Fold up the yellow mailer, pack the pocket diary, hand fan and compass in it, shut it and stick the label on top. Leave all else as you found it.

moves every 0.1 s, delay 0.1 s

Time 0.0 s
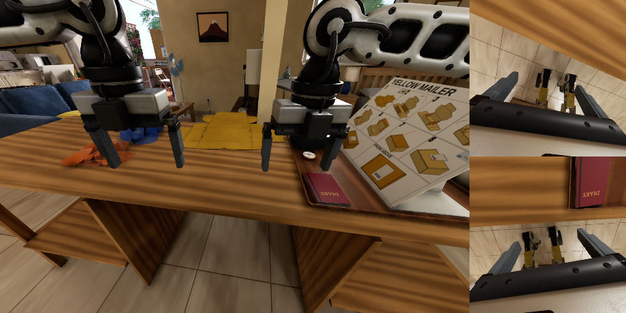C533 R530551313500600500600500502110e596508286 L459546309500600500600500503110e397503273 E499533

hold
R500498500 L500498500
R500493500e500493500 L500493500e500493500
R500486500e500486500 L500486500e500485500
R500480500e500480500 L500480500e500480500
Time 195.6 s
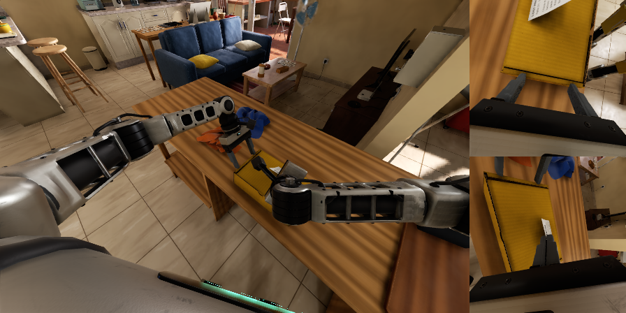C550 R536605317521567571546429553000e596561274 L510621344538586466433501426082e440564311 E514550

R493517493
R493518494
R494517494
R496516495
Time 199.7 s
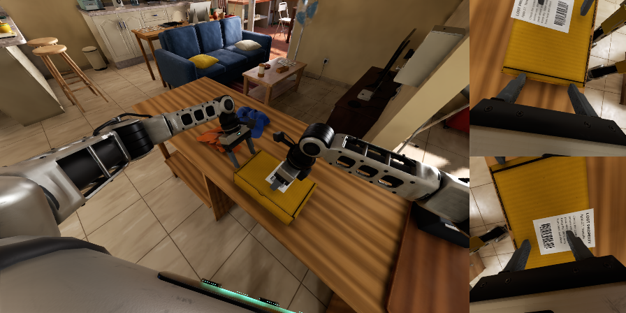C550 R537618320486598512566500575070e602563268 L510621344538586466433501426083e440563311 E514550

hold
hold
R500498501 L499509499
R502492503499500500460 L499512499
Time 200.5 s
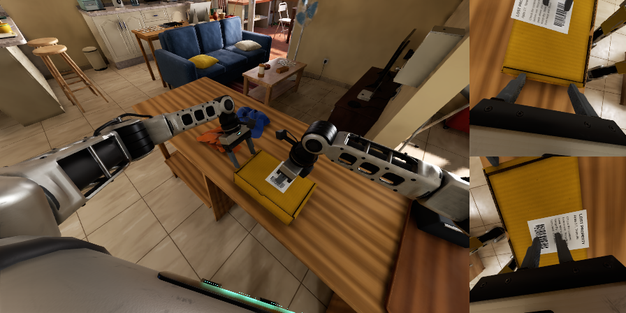C550 R540617323486598513566500575029e602562269 L510621344538586466433501426083e440564311 E514550

R505509506
R501509502
R498506499
R496503497
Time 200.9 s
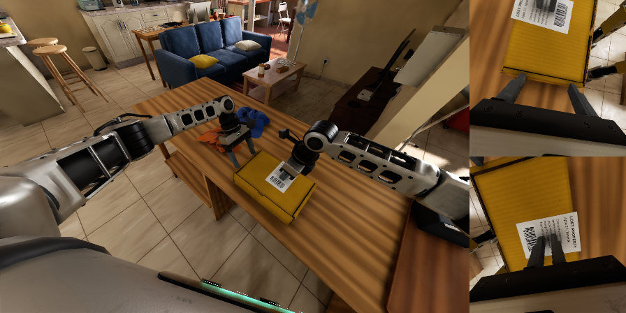C550 R543620326486598513566500575014e602563269 L510621344538586466433501426083e440564311 E514550

R494503494
R493503493
R493503493
R493503493
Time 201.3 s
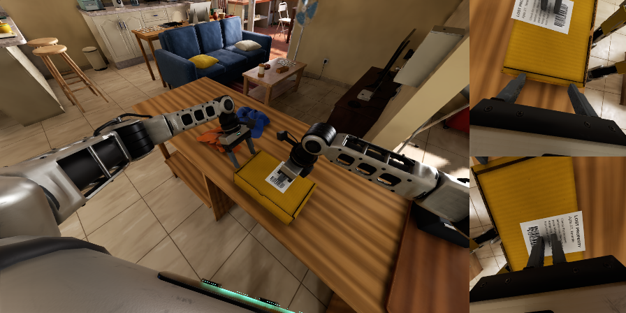C550 R541620324486598513566499575015e602563269 L510621344538586466433501426083e440564311 E514550

R494503494
R495503496
hold
R499503499
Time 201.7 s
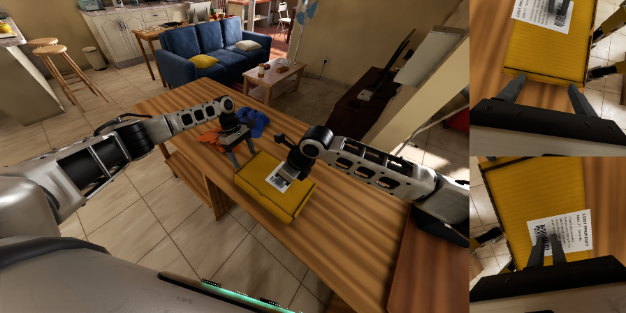C550 R539620321486598513566499575015e602564268 L510621344538586466433501426083e440564311 E514550

hold
hold
R502496502e501494502
R505491506
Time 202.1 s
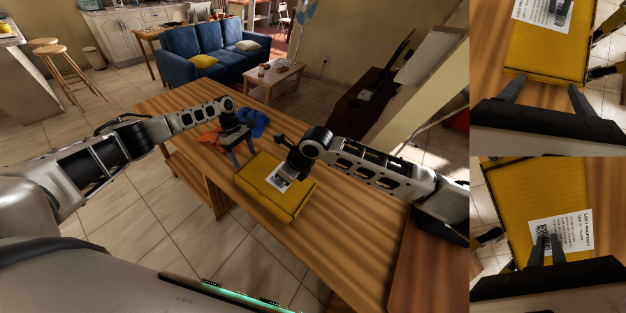C550 R539620321486598513566499575015e602564268 L510621344538586466433501426083e440564311 E514550

R515490519
R524495527
R521501525
R514507516
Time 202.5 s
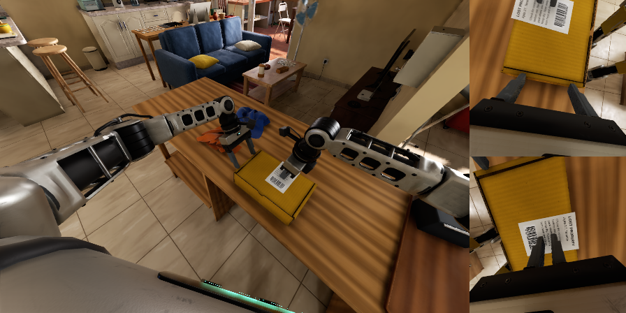C550 R544617327486598513566500575014e603561269 L510621344538586466433501426083e440564311 E514550

R506510508
R502511503
R500508502
hold
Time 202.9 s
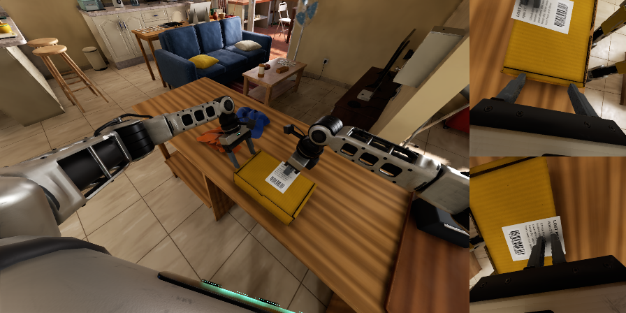C550 R548620331486598513566500575014e602562270 L510621344538586466433501426083e440564311 E514550

hold
R500494501 L498501498500498502500
R501481499499500500516 L495488496
R506467487 L487469496
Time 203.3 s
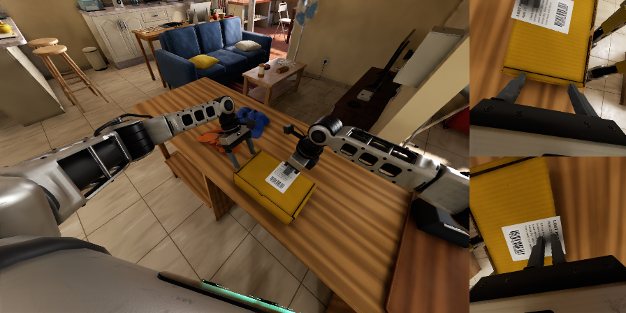C550 R548619331486598512566500575014e602561270 L509621344538586466433500426083e440564311 E514550

R512461471500500500515 L478455498501499500500
R517465461 L468457498e464481500
R519472456500500500516e530484469 L461464498
R519476453e529483465 L456469498
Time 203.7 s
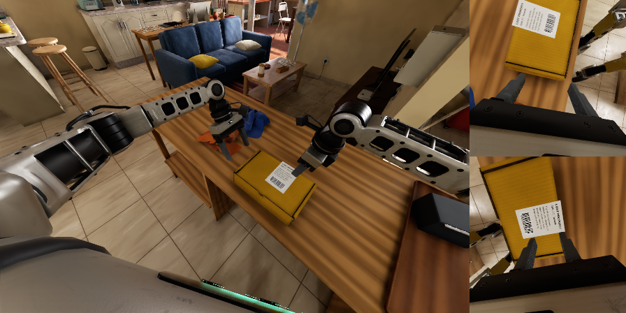C550 R552604321486598513566500575045e611555263 L500605342538587468435500424083e427558311 E514550

R520477451499500500509 L457472498
R521479451 L473483498
R519482454 L491495500
R512490471 L500501500
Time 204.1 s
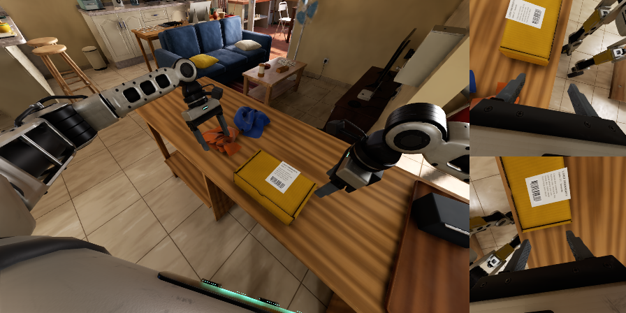C550 R561594301486598513566499575070e623548247 L484594341538587468435500424083e414552307 E514550

R504497489
hold
hold
hold
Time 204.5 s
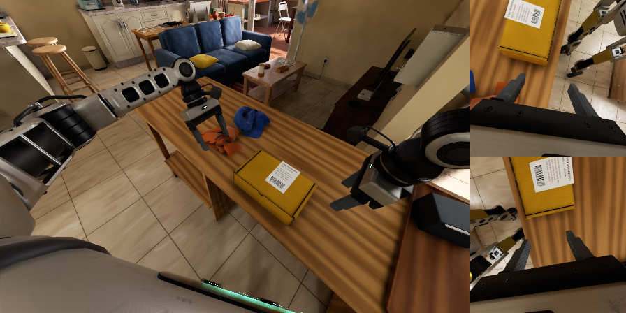C550 R564591293486598512566500575070e626545239 L484594341538587467434500424083e414552307 E514550

hold
R500500500
R500500499
hold
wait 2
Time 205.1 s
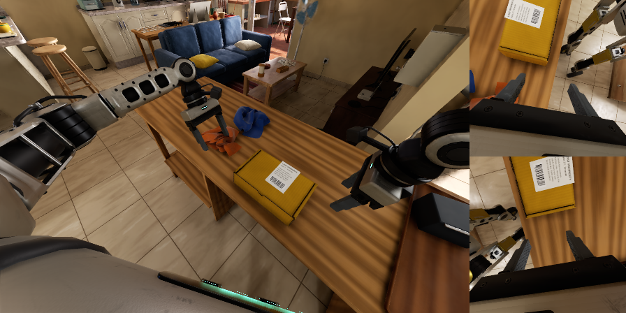C550 R564591293486598512566500575070e626545239 L484594341538587467434500424083e414552307 E514550

hold
hold
hold
hold
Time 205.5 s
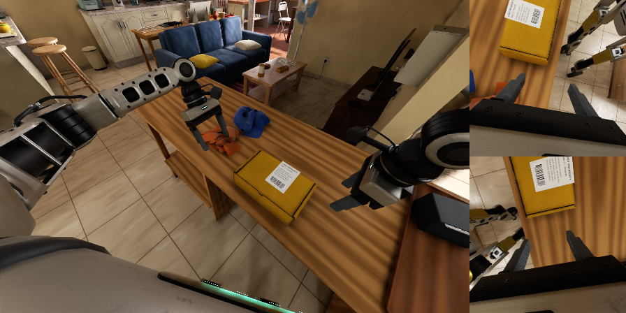C550 R564591293486598512566500575070e626545239 L484594341538587467434500425083e414553307 E514550

hold
hold
hold
hold
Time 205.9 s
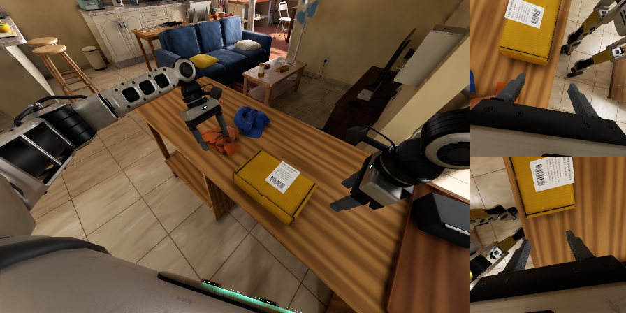C550 R564591293486598512566500575070e626545239 L484594341538587467434500425083e414553307 E514550

done
